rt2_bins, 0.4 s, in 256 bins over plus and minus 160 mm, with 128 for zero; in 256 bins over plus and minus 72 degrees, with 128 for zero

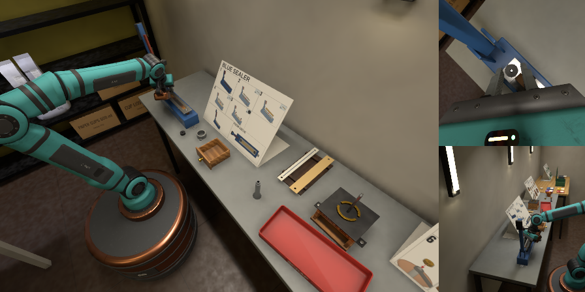R 504 70 97, 38 31 -87, 62 -79 -1, 36. Base. Camera -87 -796 710, 50 46 -74, 60 -80 -9

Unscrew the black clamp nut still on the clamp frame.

0 128 129 129 128 128 104 171 128 128 128
